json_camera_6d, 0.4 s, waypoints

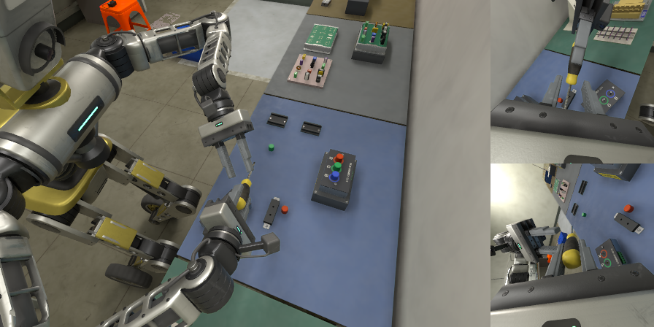R -8 69 558, 23 -51 83, 45 81 38, 24. L -12 14 587, 33 95 -1, -86 30 40, 37. Base. Camera 1382, -4 -58 -81
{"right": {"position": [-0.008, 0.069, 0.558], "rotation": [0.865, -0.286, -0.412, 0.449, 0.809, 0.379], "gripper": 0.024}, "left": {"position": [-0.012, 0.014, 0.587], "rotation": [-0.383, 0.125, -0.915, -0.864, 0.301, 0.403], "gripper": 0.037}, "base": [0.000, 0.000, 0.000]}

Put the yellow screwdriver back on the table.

{"right": {"position": [-0.008, 0.068, 0.558], "rotation": [0.865, -0.286, -0.413, 0.449, 0.809, 0.380], "gripper": 0.000}, "left": {"position": [-0.001, 0.045, 0.586], "rotation": [-0.375, 0.127, -0.918, -0.869, 0.297, 0.396], "gripper": 0.037}, "base": [0.000, 0.000, 0.000]}
